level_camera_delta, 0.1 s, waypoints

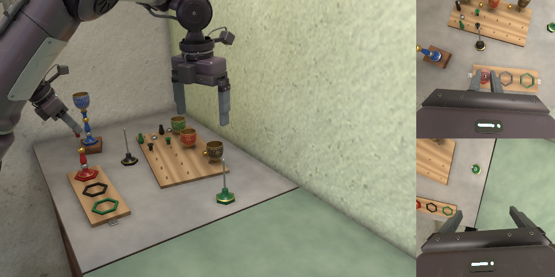R -32 295 773, 0 100 0, 76 0 -65, 110. L -403 413 1030, 44 86 26, 51 0 -86, 20. Base. Camera 1406, -3 42 91, 100 6 0

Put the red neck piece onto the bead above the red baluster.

R499500500500500500500 L501510500500500500495 B500500500
